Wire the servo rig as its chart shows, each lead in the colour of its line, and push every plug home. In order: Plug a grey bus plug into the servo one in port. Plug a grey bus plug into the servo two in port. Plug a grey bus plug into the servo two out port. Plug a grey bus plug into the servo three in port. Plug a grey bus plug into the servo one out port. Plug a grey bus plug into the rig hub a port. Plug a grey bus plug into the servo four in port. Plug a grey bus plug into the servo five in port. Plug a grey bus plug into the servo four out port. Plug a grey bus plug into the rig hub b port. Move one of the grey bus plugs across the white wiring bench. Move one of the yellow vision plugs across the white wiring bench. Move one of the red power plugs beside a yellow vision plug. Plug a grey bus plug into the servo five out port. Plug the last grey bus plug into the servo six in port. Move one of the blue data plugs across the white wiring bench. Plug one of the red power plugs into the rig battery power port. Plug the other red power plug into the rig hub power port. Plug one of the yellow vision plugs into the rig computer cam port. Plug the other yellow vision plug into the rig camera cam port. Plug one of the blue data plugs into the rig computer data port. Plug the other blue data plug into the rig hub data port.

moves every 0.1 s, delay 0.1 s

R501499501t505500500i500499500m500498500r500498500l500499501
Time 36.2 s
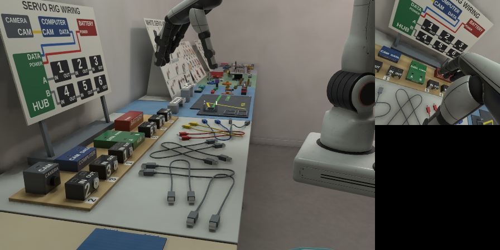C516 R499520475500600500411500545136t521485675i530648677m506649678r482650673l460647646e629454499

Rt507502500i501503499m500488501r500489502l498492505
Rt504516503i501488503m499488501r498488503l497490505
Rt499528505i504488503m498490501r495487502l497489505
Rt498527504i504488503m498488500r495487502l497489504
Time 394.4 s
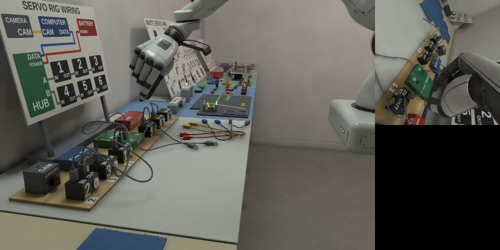C516 R466547506452588508475495403002t530546678i530586678m508553598r486552585l470552579e582442497

R509490496496515502500
R509494497497516501500
R510496496498517501500
R509496495499517501500
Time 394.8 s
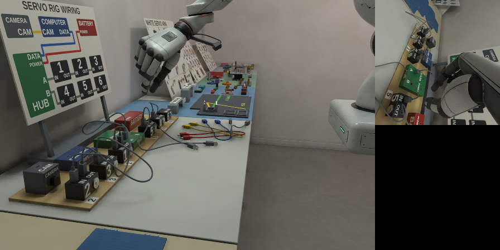C516 R470542505454587516450489414002t530546678i530586678m508553598r486552585l470552579e593432491

R510497496499517501500
R510497496499516500500
R510497495500516500500
R509496495501516500500
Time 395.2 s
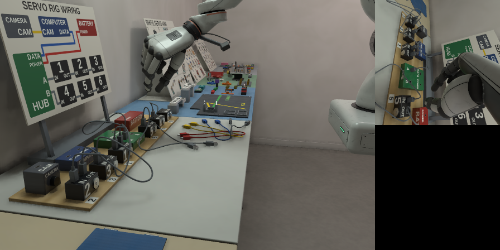C516 R474541504459588525430487430002t530546678i530586678m508553598r486552585l470552579e600427485

R510496495501516499500
R510495494501517499500
R510495494501517499500
R510496495501516498500
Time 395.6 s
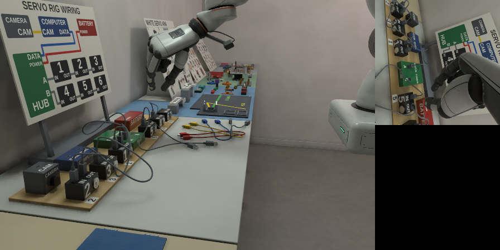C516 R479540502468588535414489450002t530546678i530586678m508553598r486552585l470552579e606423479

R508496496501512498500
R505496497501509499500
R503497498501508499500
R505498497500508498500
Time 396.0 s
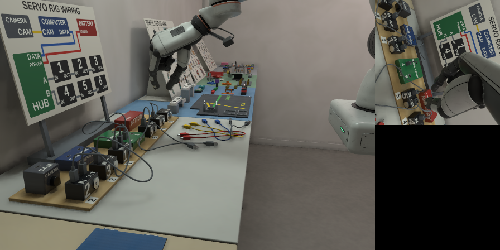C516 R481539501477588541407491465002t530546678i530586678m508553598r486552585l470552579e609422477

R507497496499511497500
R509496496499514496500
R509497496499515495500
R508497496500515495500
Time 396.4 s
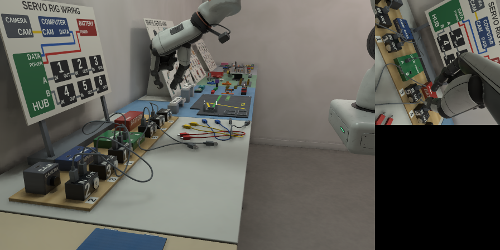C516 R485538500487590542402495481002t530546678i530586678m508553598r486552585l470552579e610422475

R508500496501515494500
R509502495501515493500
R509505495503515492500
R508507495505514492500
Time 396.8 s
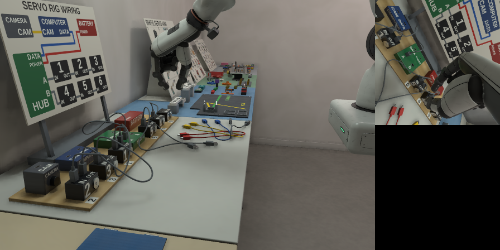C516 R490539498508589544400506507002t530546678i530586678m508553598r486552585l470552579e606423472

R508509495506514492500
R509510495506514492500
R509510495506514493500
R508509496507514493500
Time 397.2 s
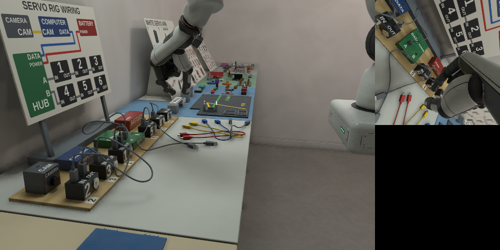C516 R495543496528584547406515529002t530546678i530586678m508553598r486552585l470552579e597427468

R507508496507514494500
R507509496507515495500
R508509497507515495500
R508509497507515495500
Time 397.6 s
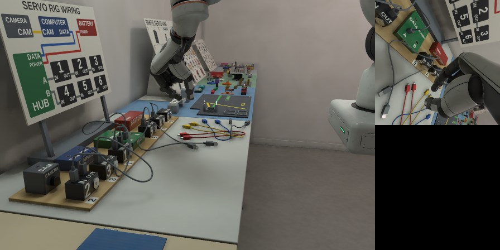C516 R499547494545576546416518551002t530546678i530586678m508553598r486552585l470552579e587434464

R508508497507515496500
R508508497507515497500
R508508497507515497500
R507508498506515497500
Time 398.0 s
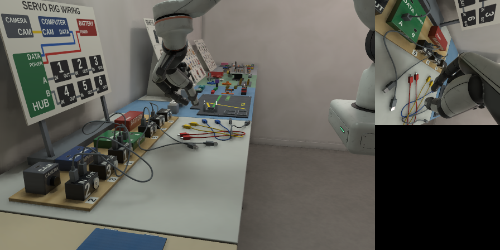C516 R503550492558570541431516571002t530546678i530586678m508553598r486552585l470552579e577442460

R507508499506515498500
R508507500506516499500
R508507499506516499500
R508507499506516499500
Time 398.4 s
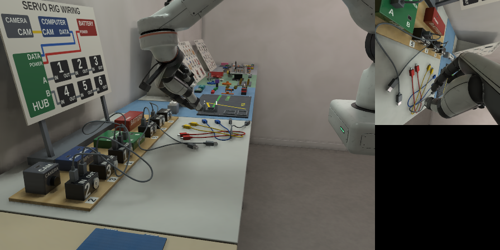C516 R507553490568566532450510586002t530546678i530586678m508553598r486552585l470552579e570450459

R508508499505516500500
R507509500505515500500
R507517501505514500500
R506526500504512500500
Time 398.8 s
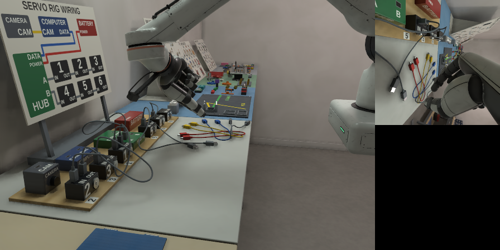C516 R509557489573565521469503595002t530546678i530586678m508553598r486552585l470552579e565456459

R504527500502507499500
R503523501
R502513501
R501503501500500501500
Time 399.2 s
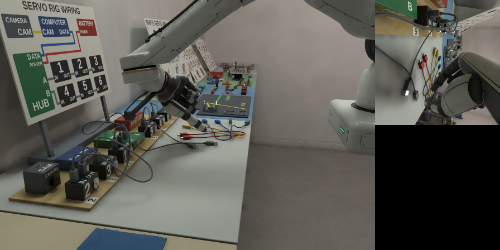C516 R511569489575563517478501597002t530546678i530586678m508553598r486552585l470552579e559466459

hold
R501499501
R502500501
R505506502500500496500
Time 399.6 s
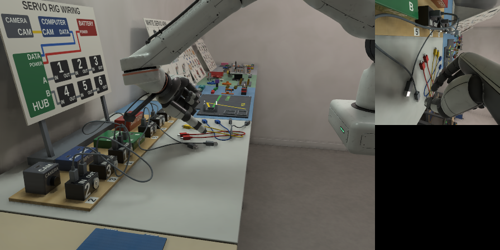C516 R511569489575564517478500598002t530546678i530586678m508553598r486552585l470552579e559466459

R508514503501501492500
R510520503502501490500
R511520503502501490500
R509520503501501492500
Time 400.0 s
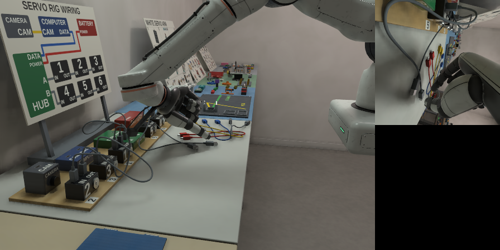C516 R515575490583553517479501598002t530546678i530586678m508553598r486552585l470552579e555476459

R505519502
R502511501500500499500
R501502501
hold
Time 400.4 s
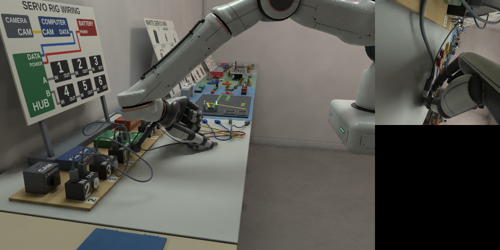C516 R516581490585550517480501598002t530546678i530586678m508553598r486552585l470552579e553482459

hold
R501500501
hold
R501501500
R501502500t501499499
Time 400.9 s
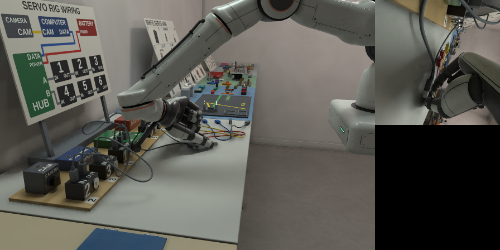C516 R516581490585550517480501598002t529546678i530586678m508553598r486552585l470552579e553482459

R501499501t501498499
Rt501498499i501500500
hold
Rt501500500
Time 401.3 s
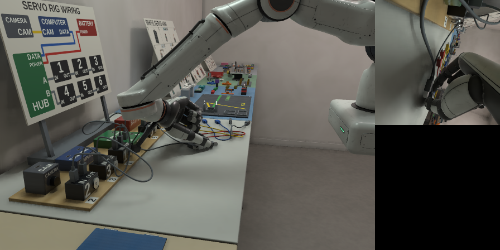C516 R516581490585550517480501598004t530544676i530586678m508553598r486552585l470552579e553482459

Rt500501501
hold
Rt498503501i500498500
Rt498512497
Rt498512497i501495499
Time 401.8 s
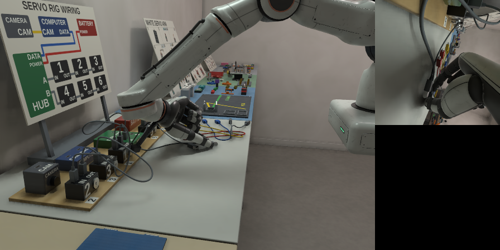C516 R516581490585550517480501598001t529546678i530585678m508553598r486552585l470552579e553482459

Rt500512497
Rt502512496
R501500500i500495498
Ri500496499
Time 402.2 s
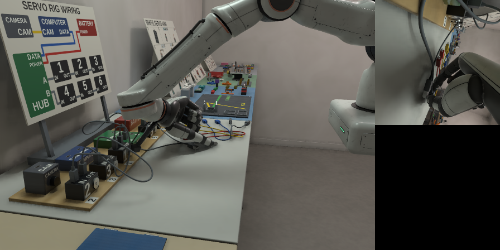C516 R516581490585550517480501598000t528554675i531586678m508553598r486552585l470552579e553482459

Rt502509497
hold
Rt501508497
hold
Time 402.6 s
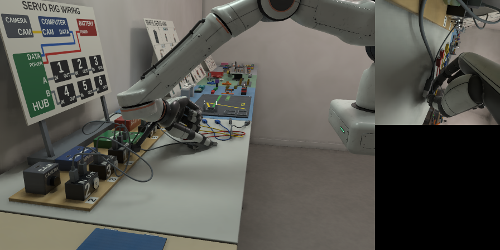C516 R516581490585550517480501598000t528555675i531587679m508553598r486552585l470552579e553482459

Ri500496499
hold
hold
R502501500506500501500
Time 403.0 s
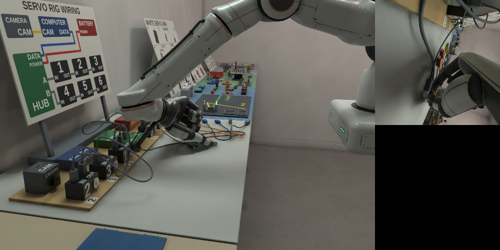C516 R516581490585550517480501598000t528555675i531587679m508553598r486552585l470552579e553482459

R502502499511500502500
R502502498508500502500t504507498
R501501500t505507498
hold
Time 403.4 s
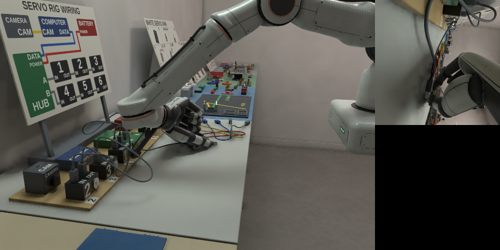C516 R516581490584550522480490597000t528555675i531588679m508553598r486552585l470552579e553485457

hold
R501487502499499499500t507506498
R500475503497497498500t509506498
R498475504493493497500
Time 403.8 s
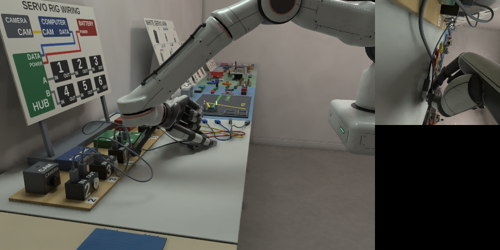C516 R515576490584549523478492597000t534555675i531588679m508553598r486552585l470552579e554480457

R497484505490490495500t501506498i500496499
R496488506489488494500t495506498
R496489507488487494500t492506498
R496489507488487495500
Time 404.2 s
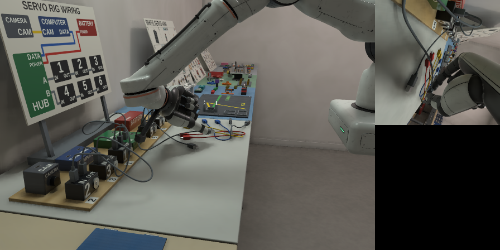C516 R513570493584545530461511591000t531556675i532588679m508553598r486552585l470552579e557471458

R496489506488488496500
R496488506488487497500
R496488507488487497500
R496489508488487497500
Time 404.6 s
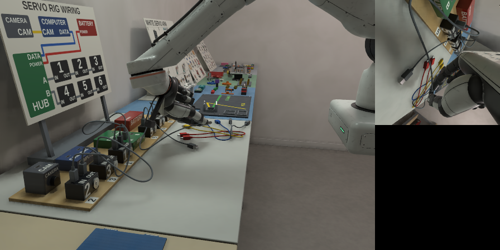C516 R511565496581545538446530579000t528556675i532588679m508553598r486552585l470552579e562461460

R496490511488487498500
R496492513488487499500
R496493514487486499500
R496494514487486500500
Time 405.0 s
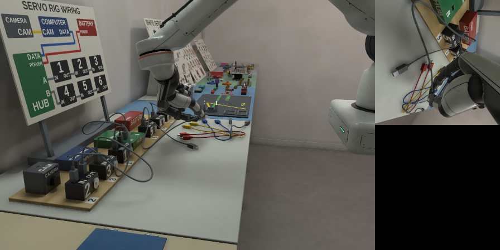C516 R508563501574549546433546559000t528556675i532588679m508553598r486552585l470552579e567452464

R496493515488487501500
R497493516488487502500
R496493516488486504500
R496492517489486505500
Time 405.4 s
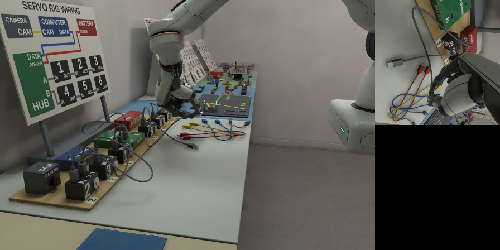C516 R505561508563558551423554534000t528556675i532588679m508553598r486552585l470552579e575443470

R497492517490486505500
R497492518490485506500
R497492519490485508500
R497491519492486509500
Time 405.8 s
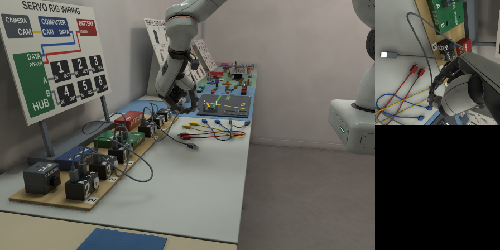C516 R502558516546570555414550507000t527556675i532588679m508553598r486552585l470552579e585435476

R497492519493486510500
R497492519494486511500
R498492520496486512500
R498492520498487513500
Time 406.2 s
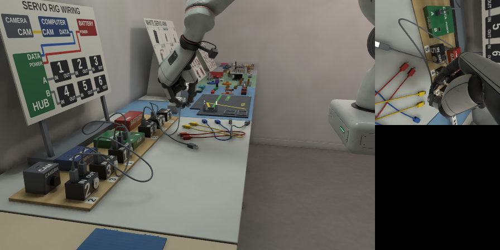C516 R498555524522580556408537484000t527556675i532588679m508553598r486552585l470552579e595429480

R497494520499487513500
R495498520500487513500
R494502520502487513500
R493505518503488512500
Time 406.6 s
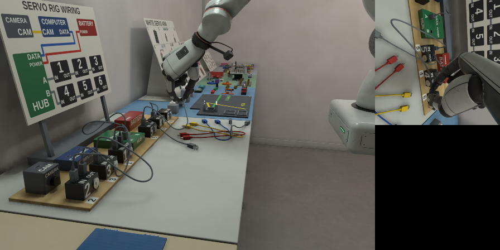C516 R495554531499582558408521468000t527556675i532588679m508553598r486552585l470552579e600427483

R493505517504490512500
R493506517506491512500
R493507519509492512500
R492508519510492513500
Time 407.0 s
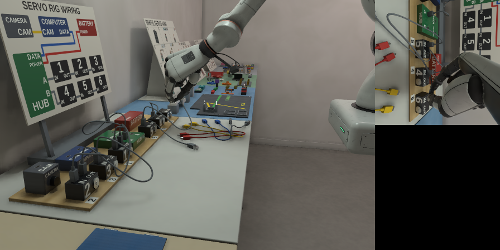C516 R489556540473573563411507454000t527556675i532588679m508553598r486552585l470552579e598428489

R492508518511492513500
R493507515512493511500
R494507513511495509500
R493513511509497507500
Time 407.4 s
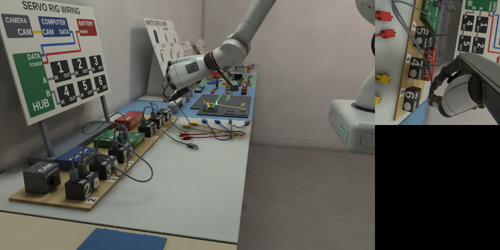C516 R484558547455556570416500446000t527556675i532588679m508553598r486552585l470552579e592434495

R493522510506498504500
R494526506
R497524502
R500517499
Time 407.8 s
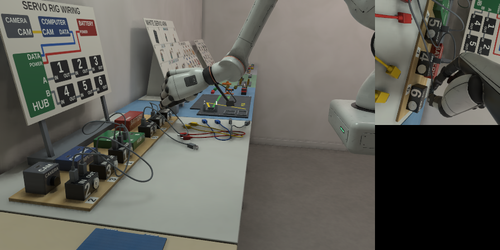C516 R481567551452550572417500444000t527556675i532588679m508553598r486552585l470552579e585440500

R501509499
R501504500
R501503500500500500500
hold
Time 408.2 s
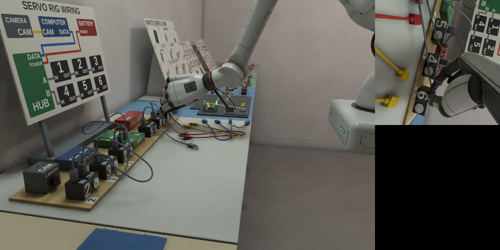C516 R481571551452550572417500444000t527556674i532588679m508553598r486552585l470552579e582444502

hold
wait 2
R501501499
hold
hold
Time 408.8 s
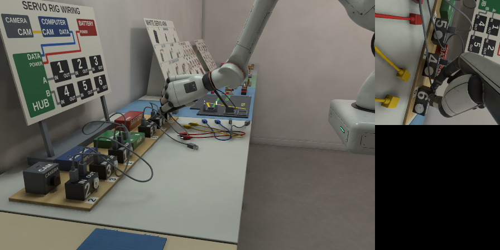C516 R481571551452550572417500444000t526556674i532588679m508553598r486552585l470552579e582444502

Rt500504501i498494499
Rt503517495i498489497
R501501500t503518494
Rt505517493
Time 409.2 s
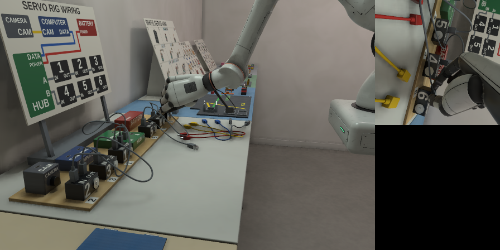C516 R481571551452550572417500444000t525558675i531588679m508553598r486552585l470552579e582444502

Rt506515494i499487496
hold
Rt507513495
hold
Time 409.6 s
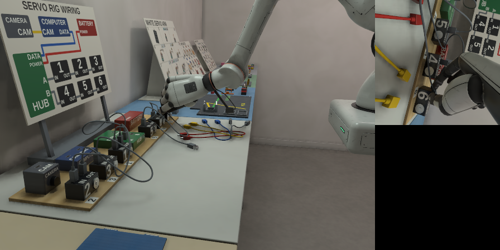C516 R481571551452550572417500444000t526559675i531590680m508553598r486552585l470552579e582444502

hold
R504490496500499500500
R507482493499498500500
R509484496497496501500
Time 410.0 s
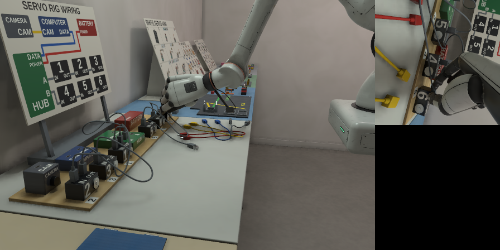C516 R482570550451550572417500444000t529559675i531590680m508553598r486552585l470552579e583443501

R510495502494493502500
R511501507492489502500
R513503508490486502500
R514503508490485500500
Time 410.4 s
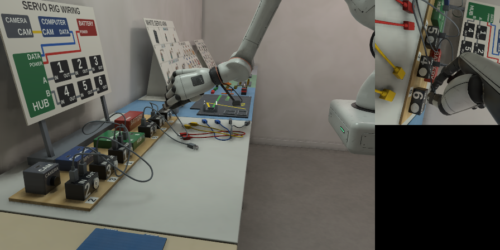C516 R486567550441555560425492434000t530559675i531590680m508553598r486552585l470552579e589441507

R514504508490484498500
R511504507491484497500
R510504507493484495500
R510503506495484493500
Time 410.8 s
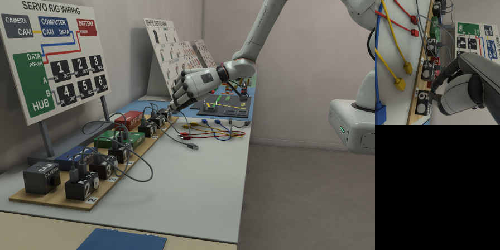C516 R490569551432563537443485420000t530559675i531590680m508553598r486552585l470552579e592445517

R509502506497484491500
R507502504499484490500
R506502504500485489500
R506502504502486488500
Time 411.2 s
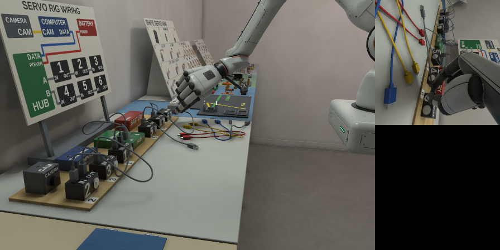C516 R493571552434573518462488408000t530559675i531590680m508553598r486552585l470552579e592449522

R504501503503487488500
R501501502503490489500
R498502503504492491500
R491504502503495495500
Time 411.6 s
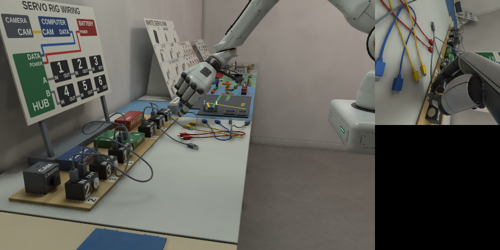C516 R495573554444582511478498402000t530559675i531590680m508553598r486552585l470552579e589453522

R485505502
R486503502500500499500
R492499502500500500500
R497494501501500503500
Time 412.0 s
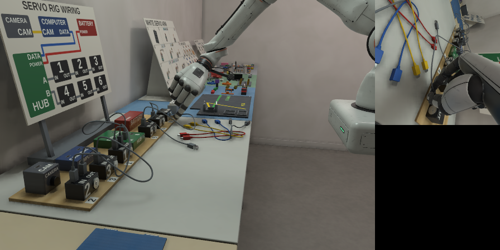C516 R490575555447584510481500402000t530559675i531590680m508553598r486552585l470552579e585456523

R498491500502500505500
R497491500501500506500
R495492500501500506500
R494493501501500505500
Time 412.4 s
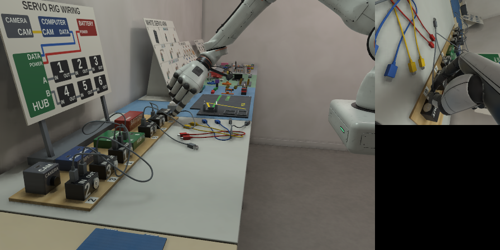C516 R488572555441580511481500402000t532559675i531590680m508553598r486552585l470552579e587455523

R493493502501501505500
R495496501501500506500
R497498500502500506500
R498499500502500506500
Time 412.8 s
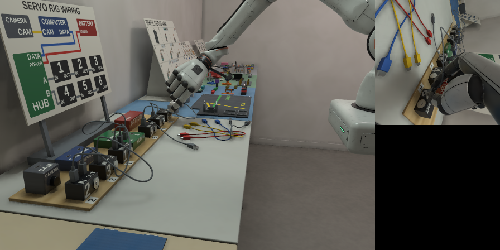C516 R485570556435575512481500402000t533559674i531590680m508553598r486552585l470552579e587455523

R496498501501500506500
R497498501501500506500
R498496500501500505500
R500485499
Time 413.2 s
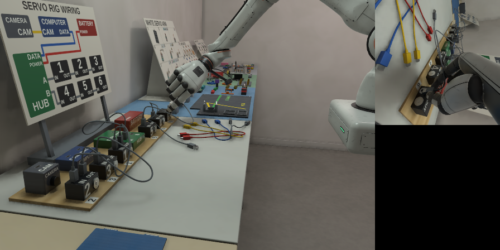C516 R484569556429570514481500402000t533560674i531590680m508553598r486552585l470552579e587455523

R503474498
R503471497500500500500
R500477494499500498500
R491487487498499494500
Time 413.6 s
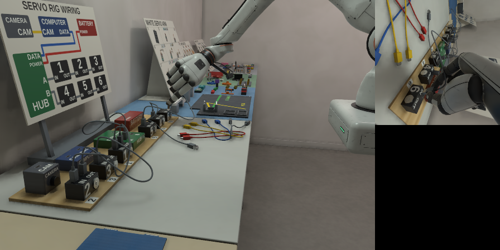C516 R484559555429569514481500402000t533560674i531590680m508553598r486552585l470552579e590449520

R482494481497499490500
R475497477497499488500
R474497475497500487500
R479499479498501489500
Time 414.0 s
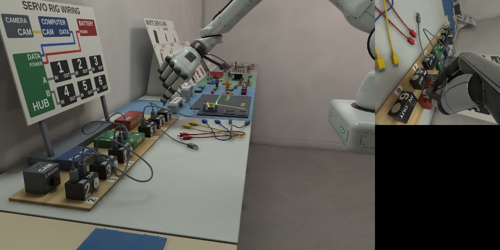C516 R476558547441580510482499402000t533560674i531590680m508553598r486552585l470552579e583452516

R486501486500501493500
R493508492500500496500
R498512496
R501510499
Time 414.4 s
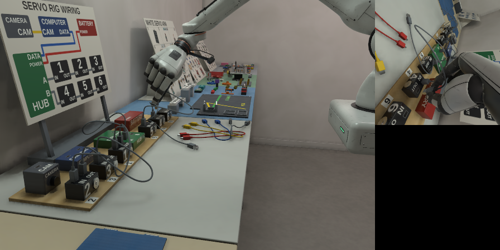C516 R471561541450586510481500402000t533560674i531590680m508553598r486552585l470552579e579455514

hold
hold
hold
hold
